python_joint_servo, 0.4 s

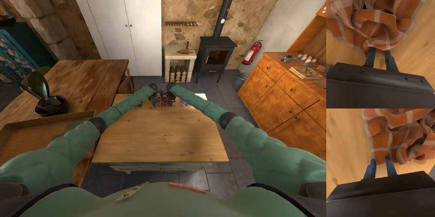R joints 49 19 -63 69 50 -85 -64, 870 -70 795, 0 0 -100, 96 29 0, 27. L joints 45 19 -58 72 46 -88 -33, 862 89 794, 0 0 -100, -96 -28 0, 28. Torso joints 854. Base. Head 0 50. Camera 145 0 1608, 64 0 -77, 0 -100 0
right.servo_j([0.853, 0.328, -1.096, 1.211, 0.872, -1.486, -1.117])
right.gripper.move(0.027)
left.servo_j([0.794, 0.337, -1.004, 1.250, 0.802, -1.532, -0.579])
left.gripper.move(0.028)
torso.move(0.854)
base.move(0.000, 0.000, 0.000)
head.move(-0.002, 0.872)

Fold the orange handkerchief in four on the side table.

right.servo_j([0.851, 0.327, -1.097, 1.209, 0.867, -1.480, -1.117])
right.gripper.move(0.024)
left.servo_j([0.794, 0.335, -1.003, 1.244, 0.802, -1.530, -0.582])
left.gripper.move(0.025)
